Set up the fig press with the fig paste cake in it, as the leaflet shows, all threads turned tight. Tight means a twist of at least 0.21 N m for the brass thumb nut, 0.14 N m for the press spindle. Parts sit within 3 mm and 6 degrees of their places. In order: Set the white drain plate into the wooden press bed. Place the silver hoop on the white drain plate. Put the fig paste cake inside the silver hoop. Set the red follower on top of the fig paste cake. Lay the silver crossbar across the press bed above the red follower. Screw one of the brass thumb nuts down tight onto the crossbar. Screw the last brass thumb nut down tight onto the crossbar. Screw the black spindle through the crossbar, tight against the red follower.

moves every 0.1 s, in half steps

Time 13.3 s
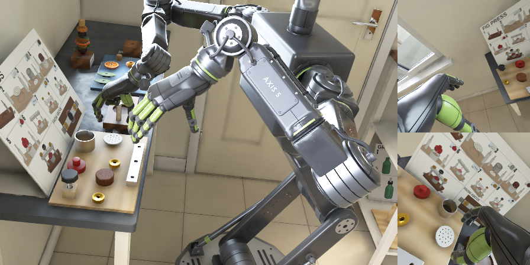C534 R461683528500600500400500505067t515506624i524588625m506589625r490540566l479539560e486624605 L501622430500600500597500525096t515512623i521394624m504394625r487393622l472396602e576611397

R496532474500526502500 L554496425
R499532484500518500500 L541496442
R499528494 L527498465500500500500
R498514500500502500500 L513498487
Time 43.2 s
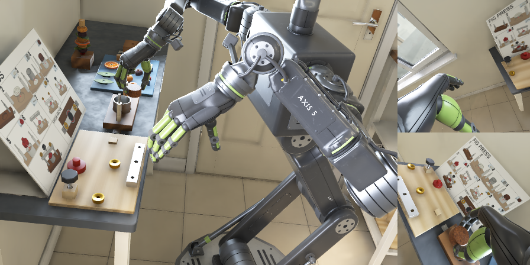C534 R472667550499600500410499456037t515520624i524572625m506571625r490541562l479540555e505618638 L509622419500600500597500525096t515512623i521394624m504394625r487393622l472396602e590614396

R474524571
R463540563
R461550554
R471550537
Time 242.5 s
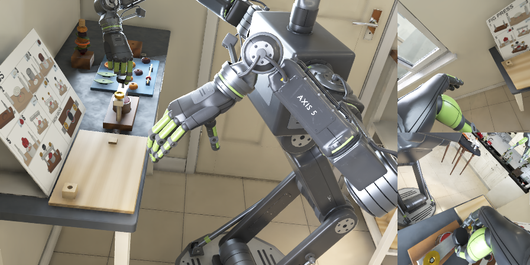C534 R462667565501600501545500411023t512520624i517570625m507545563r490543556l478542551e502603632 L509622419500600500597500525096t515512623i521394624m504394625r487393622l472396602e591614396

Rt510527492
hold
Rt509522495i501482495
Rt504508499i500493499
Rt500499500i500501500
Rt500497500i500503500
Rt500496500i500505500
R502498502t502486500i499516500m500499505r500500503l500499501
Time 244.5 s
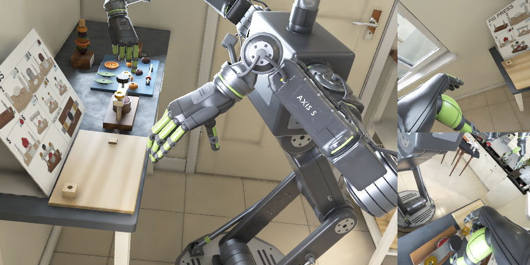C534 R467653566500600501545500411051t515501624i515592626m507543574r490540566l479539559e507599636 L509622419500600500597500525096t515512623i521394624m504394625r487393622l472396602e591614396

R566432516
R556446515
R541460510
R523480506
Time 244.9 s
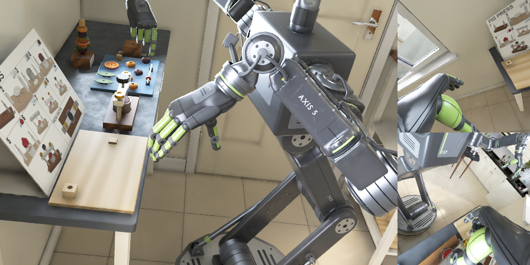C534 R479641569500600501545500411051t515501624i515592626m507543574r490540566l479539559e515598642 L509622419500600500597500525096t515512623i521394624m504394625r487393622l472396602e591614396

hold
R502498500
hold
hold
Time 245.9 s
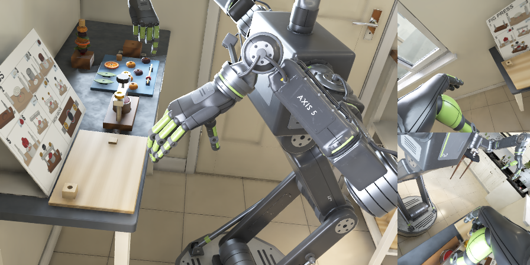C534 R479640570501600501545500411051t515501624i515592626m507543574r490540566l479539559e516598643 L509622419500600500597500525096t515512623i521394624m504394625r487393622l472396602e590614396

done
